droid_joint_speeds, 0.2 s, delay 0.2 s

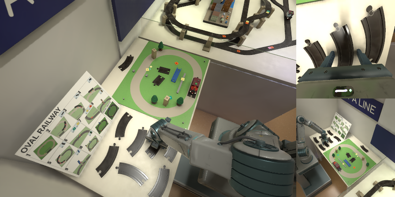R joints -63 41 -51 128 57 38 61, 422 137 814, 0 0 -100, -100 3 0, 70. Torso joints 481. Base. Camera 398 340 1617, 20 -47 -86, -91 -42 2

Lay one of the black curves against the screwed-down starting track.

[0.00, 0.00, 0.00, 0.00, 0.00, 0.00, 0.00, 0.62, 0.000, 0.000, 0.000, 0.00]
